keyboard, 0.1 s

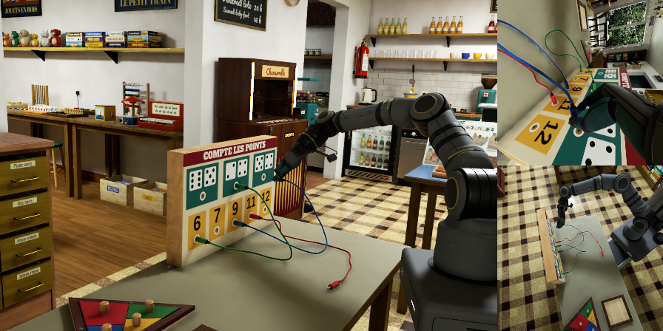R 99 287 1288, -49 81 32, -55 0 -84, 2, tips 13 30 104, 13 50 105, 5 38 52. Base. Camera 457, 1 19 98, 100 -4 0

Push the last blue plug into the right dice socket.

> a3 w2 x2
